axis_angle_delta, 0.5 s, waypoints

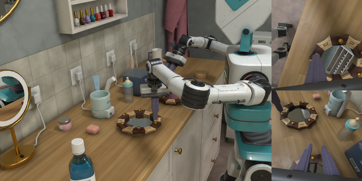R 470 -130 134, 45 46 -77, 71 -70 0, 29. L 465 165 73, 3 -10 -99, 96 27 0, 0. Base. Camera 276 1338 715, 21 -90 -39, -98 -21 -5

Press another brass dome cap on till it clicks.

right position: 0.0 0.0 -0.1
left position: 0.0 0.0 -0.5; rotation: 0.97 0.25 0.01 4.2
base: 0.0 0.0 0.0
